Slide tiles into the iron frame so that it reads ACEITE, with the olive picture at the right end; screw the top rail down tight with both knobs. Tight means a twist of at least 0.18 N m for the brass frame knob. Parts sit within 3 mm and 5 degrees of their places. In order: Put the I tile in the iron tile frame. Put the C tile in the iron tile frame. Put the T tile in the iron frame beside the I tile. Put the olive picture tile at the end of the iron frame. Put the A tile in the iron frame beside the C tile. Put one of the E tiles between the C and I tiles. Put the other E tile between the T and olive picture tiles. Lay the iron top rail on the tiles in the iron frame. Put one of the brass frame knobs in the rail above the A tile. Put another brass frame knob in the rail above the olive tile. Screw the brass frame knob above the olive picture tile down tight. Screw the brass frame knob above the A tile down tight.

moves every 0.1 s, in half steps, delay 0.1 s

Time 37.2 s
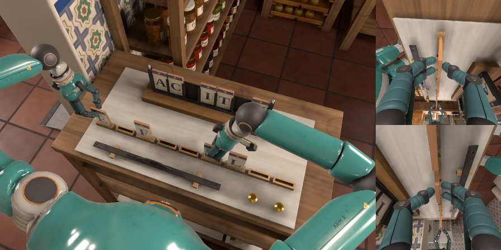C560 R513705354468594512464500407011t500485645i512513647m488514646e591650304 L415703390532594488537500593011t500515646i512488647m488488647e349633342

Rt500504500i500495500m500496500 Lt500495500i500506500m500505500
R500498500t500499500i500499499m500495500 L500498500t500498499i500502499m500501499
R500486500i500500499m500495500 L500486500t500491495i500508496m500507496
R502470501t500504498i500495498m500498499 L502470501t500483491i500513493m500512494
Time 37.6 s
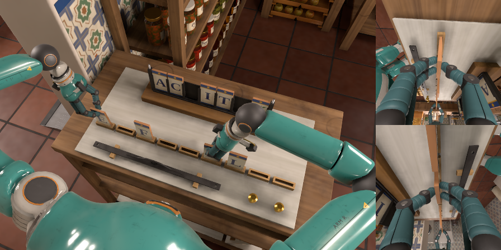C560 R513705354468594512464500407006t500487646i512509647m488510647e591650304 L415703390532594488537500593005t500513647i512491648m488490647e349633342

R505454507t500514494i500489496m500494496 L508454506t500478488i500517491m500516492
R510446516t500521490i500484493m500488493 L519446512
R517444529t500518491i500485493m500487494e494470503 L541444521i500516492
R524448542t500512494e492472507 L561446530
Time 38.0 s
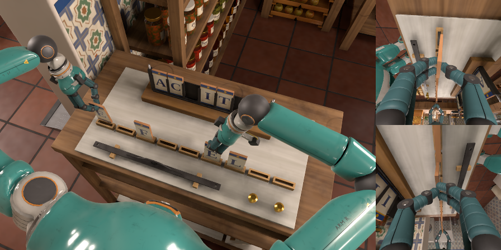C560 R514695357468594512464500407000t500496641i512502644m488504643e591645304 L418693391532594488537500593002t500511645i512492646m488491646e351633345

R529450549t500496505i500502503m500502504 L579448530497500501500e548506563
R530454547497498501500m500501503 L591452525e558502566
R529454544t500498503i500502502 L599452522497500501500e567498566
R524466535t500502499i500497499m500497499 L587464516
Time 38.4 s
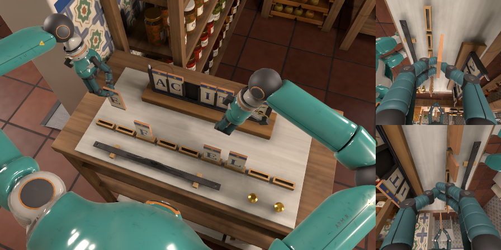C560 R521684367468594511464499407000t500494645i512504647m488505646e588641306 L435682397531594486537501593002t500511645i512492646m488491646e363634359

R514478521500500500500t500505498i500495498m500495498 L550478508
Rt500502499i500497499m500498499
R498500499i500498499
hold
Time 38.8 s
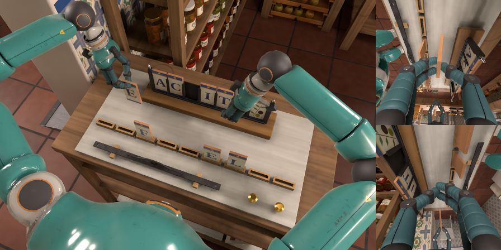C560 R523681371467594511464498407000t500495645i512503646m488503646e587640307 L445678399531594486537502593002t500511645i512492646m488491646e368634363

hold
R498502495 L502480501
R493504487t500497500i500503500m500503500 L506460501
R490508481t500489501i500511501m500511501 L522438505
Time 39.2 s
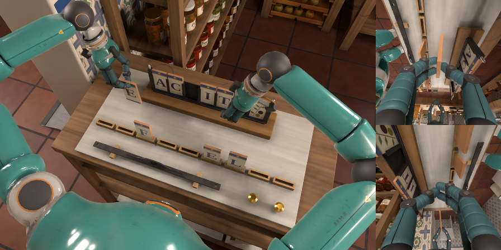C560 R523681370468594511464498407000t500495645i512503646m488504646e587640307 L444677399531594486537502593002t500511645i512492646m488491646e368633363

R485512477t500484501i500517500m500516500 L542426510
R482514470t500486501i500515500m500515500 L569436520497500501500
R477516461502500501500 L590456526
R475520458 L602480528497500501500
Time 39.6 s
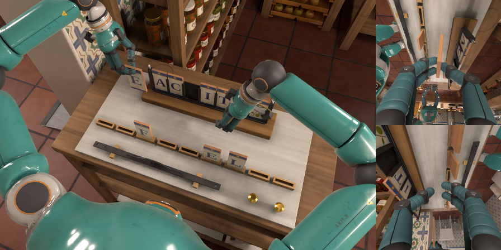C560 R519683365468594511464499407018t500481646i512516646m488516646e589640306 L453663401531594485537503593002t500511645i512492646m488491646e378630368

R475524458 L607492528497500501500
R479530462501500498500 L606500530497500501500
R482534470e505504494 L604502529
R488536480 L593502526498500499500
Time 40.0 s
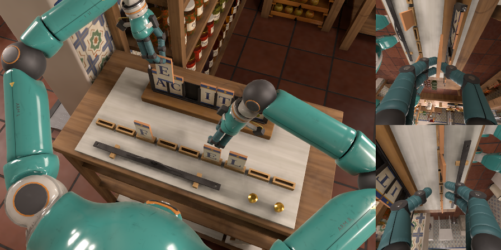C560 R514688356468594512464500407025t500478646i512521646m488521646e591642303 L476660407530594482537506593002t500511645i512492646m488491646e402629376

R492534489 L575502521
R496530495 L547514513
R498520499 L521522507
R500512500 L504518505
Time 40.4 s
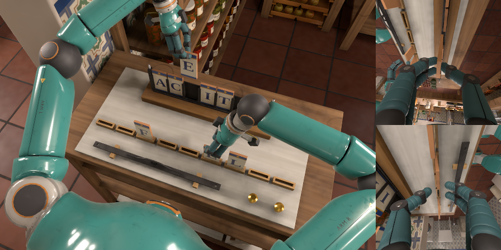C560 R512696353468594512464500407025t500478646i512521646m488521646e591645303 L492662412530593481537507592002t500511645i512492646m488491646e420630377

L501508503
hold
hold
R500500500500502500500
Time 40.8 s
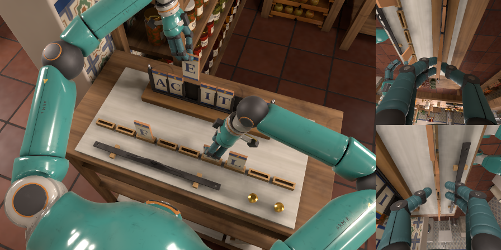C560 R512697353468594512464500407025t500478646i512521646m488521646e591645303 L493664412530593481537506593002t500511645i512492646m488491646e420631378

hold
hold
R500514500t500505500i500496500m500496500
R500528500t500506500i500495500
